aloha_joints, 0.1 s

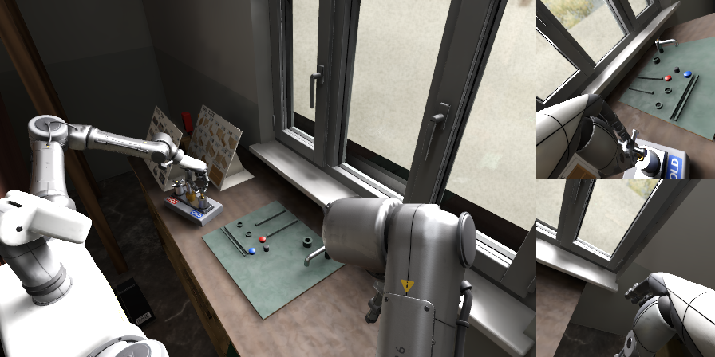R joints 85 109 -45 102 -89 98 -137, 454 -480 1224, 0 1 -100, 88 -48 0, 104, tips 9 -10 133, 25 112 135, 7 113 135, -11 113 131. L joints 107 92 -119 115 107 -29 -5, 602 401 932, 0 -1 -100, -80 60 -1, 8, tips 16 -33 134, 17 -66 135, 7 -49 68, -11 -47 60. Torso joints 621. Base. Camera 101 -566 1690, 55 61 -57, 71 -70 -5
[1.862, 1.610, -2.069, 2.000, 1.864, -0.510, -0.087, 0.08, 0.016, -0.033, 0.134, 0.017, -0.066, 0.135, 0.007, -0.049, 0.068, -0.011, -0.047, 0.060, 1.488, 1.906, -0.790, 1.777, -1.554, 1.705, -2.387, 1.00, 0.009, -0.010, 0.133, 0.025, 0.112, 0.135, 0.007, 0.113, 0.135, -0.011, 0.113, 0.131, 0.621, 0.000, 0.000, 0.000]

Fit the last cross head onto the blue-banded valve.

[1.850, 1.608, -2.064, 1.985, 1.877, -0.516, -0.112, 0.00, 0.016, -0.043, 0.131, 0.019, -0.057, 0.133, 0.007, -0.049, 0.068, -0.011, -0.047, 0.060, 1.488, 1.907, -0.790, 1.777, -1.553, 1.705, -2.387, 1.00, 0.009, -0.010, 0.133, 0.025, 0.112, 0.135, 0.007, 0.113, 0.135, -0.011, 0.113, 0.131, 0.621, 0.000, 0.000, 0.000]
